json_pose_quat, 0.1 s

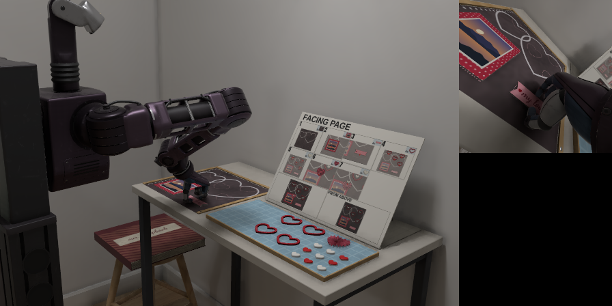R 431 -23 0, 0 0 -100, 100 -9 0, 14, tips 14 21 91, 14 57 92, 5 38 54, -8 35 48, -18 34 44. Base. Camera -481 -1122 564, 67 69 -27, 72 -69 1
{"arm": {"position": [0.431, -0.023, 0.000], "rotation": [0.001, -0.737, -0.676, 0.000], "gripper": 0.014, "thumb": [0.014, 0.021, 0.091], "index": [0.014, 0.057, 0.092], "middle": [0.005, 0.038, 0.054], "ring": [-0.008, 0.035, 0.048], "little": [-0.018, 0.034, 0.044]}, "base": [0.000, 0.000, 0.000]}

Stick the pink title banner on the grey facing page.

{"arm": {"position": [0.431, -0.024, -0.001], "rotation": [0.002, -0.736, -0.677, 0.001], "gripper": 0.017, "thumb": [0.014, 0.017, 0.091], "index": [0.014, 0.060, 0.092]}}
